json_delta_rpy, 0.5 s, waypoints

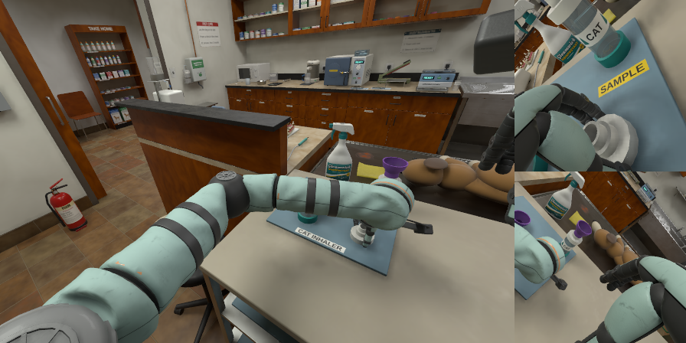R 404 -41 321, 0 0 -100, 100 0 0, 81, tips 13 -10 103, 18 89 104, 3 90 105. L 589 73 21, 0 0 -100, -92 -38 0, 50, tips 13 -7 105, 18 -71 106, 3 -70 106. Base. Camera 135 53 451, 69 52 -51, 57 -82 -7

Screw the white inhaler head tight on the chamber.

{"right": {"position": {"x": 0.2, "y": 0.0, "z": -0.1}, "grip": 0.90, "thumb": {"thumb_x": 0.0, "thumb_y": 7.2, "thumb_z": 2.1}, "index": {"index_x": 0.0, "index_y": -4.6, "index_z": 1.5}, "middle": {"middle_x": 0.0, "middle_y": -2.7, "middle_z": 0.5}}, "left": {"position": {"x": 0.6, "y": 2.3, "z": 30.0}, "rotation": {"roll": 0.0, "pitch": 0.1, "yaw": 2.7}, "grip": 0.42, "thumb": {"thumb_x": 1.4, "thumb_y": -26.9, "thumb_z": -4.5}, "index": {"index_x": -0.5, "index_y": 15.3, "index_z": -2.3}, "middle": {"middle_x": 0.5, "middle_y": 10.3, "middle_z": -2.4}}, "base": {"forward": 0.0, "left": 0.2, "turn_left": 0.0}}
